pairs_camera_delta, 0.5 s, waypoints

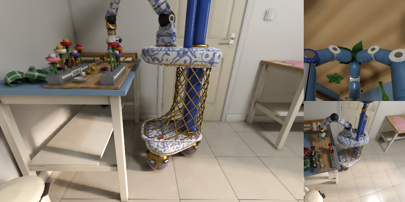R -287 -333 1113, -2 92 39, -94 12 -33, 10, tips 0 -13 133, 10 6 133, -12 8 133. Base. Camera 1015, 1 -92 -39

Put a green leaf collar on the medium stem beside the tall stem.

position x=+15 y=-57 z=-109 rotation rx=+0.1 ry=+0.1 rz=-0.3 grip=-10 thumb thumb_x=+0 thumb_y=+4 thumb_z=-3 index index_x=-4 index_y=-3 index_z=-3 middle middle_x=+5 middle_y=-4 middle_z=-3 | base forward=+0 left=+0 turn_left=+0.0
